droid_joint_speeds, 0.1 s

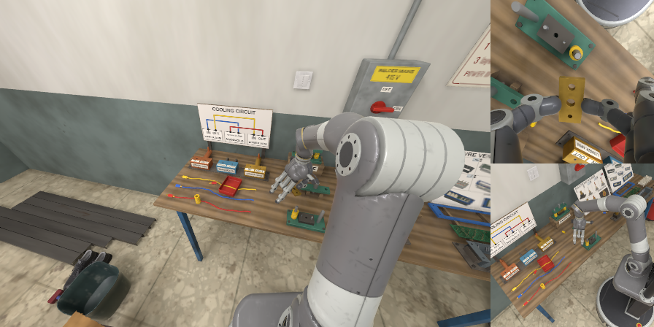R joints 19 15 9 107 -21 68 -137, 548 -91 164, 1 1 -100, -33 95 0, 26, tips 0 -27 159, 30 102 174, 0 22 160, -30 99 175. Torso joints 665. Base. Camera 26 154 746, 78 -2 -63, -3 -100 0

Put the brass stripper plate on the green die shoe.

[0.30, -0.16, 0.10, 0.21, -0.03, -0.04, -1.41, 0.93, 0.000, 0.000, 0.000, 0.000, 0.000, 0.000, 0.000, 0.000, 0.000, 0.000, -0.023, 0.008, 0.000, 0.000, 0.000, 0.00]
